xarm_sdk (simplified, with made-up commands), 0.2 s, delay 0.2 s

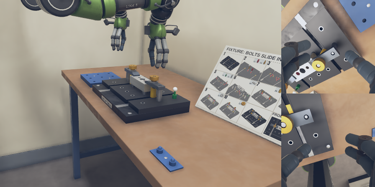R 549 -179 215, -2 -15 -99, -15 -98 15, 54, tips 0 -36 146, 12 35 146, -12 35 147. L 553 181 214, -11 -11 -99, 70 70 -16, 54, tips 0 36 145, 12 -35 147, -12 -36 146. Base. Camera 62 -956 413, 45 83 -33, 88 -47 5
right.set_servo_cartesian([548.6, -178.6, 214.9, 171.4, -0.2, -8.7])
right.set_gripper_position(362)
right.move_thumb(0.0, -35.9, 145.6)
right.move_index(11.5, 35.1, 146.4)
right.move_middle(-11.5, 34.6, 146.9)
left.set_servo_cartesian([552.9, 181.4, 213.5, -170.8, -0.1, 135.2])
left.set_gripper_position(364)
left.move_thumb(0.0, 35.8, 145.5)
left.move_index(11.5, -35.1, 146.8)
left.move_middle(-11.5, -35.6, 146.5)
base.move(0.0, 0.0, 0.0)

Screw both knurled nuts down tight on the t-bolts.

finish()
